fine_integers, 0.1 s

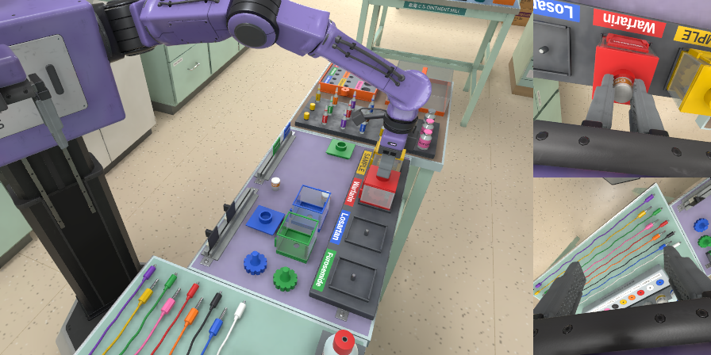R 353 -50 410, 0 0 -100, 0 100 0, 94. L 516 603 123, -1 0 -100, -43 90 1, 22. Base. Camera 840 -46 704, -56 48 -68, 65 76 0
35304,-5016,40994,19,31388,47,9400,51626,60276,12334,6942,-30553,-63,2248,0,0,0

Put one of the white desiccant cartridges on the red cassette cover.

35543,-4748,40957,18,31412,7,9400,51628,60420,11224,6966,-30473,7,0,0,0,0
